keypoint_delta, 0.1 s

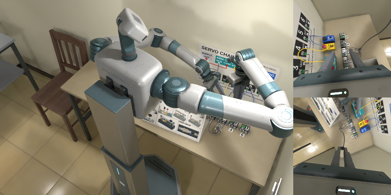R 383 1101 929, 2 100 -6, 93 0 38, 14. L 362 1331 1115, 48 82 -31, -54 0 -84, 60. Base. Camera 1528, -6 75 66, 100 8 0

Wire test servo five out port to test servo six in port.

R525464521500501529472501524 L500500500 B500500500
